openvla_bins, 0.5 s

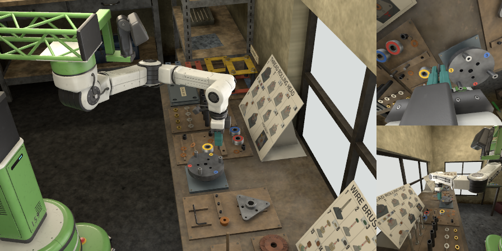R 120 62 1700, 5 81 58, -17 58 -79, 8. Base. Camera 1962, -5 -81 -58

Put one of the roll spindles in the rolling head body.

102 166 68 128 128 128 0 128 128 128
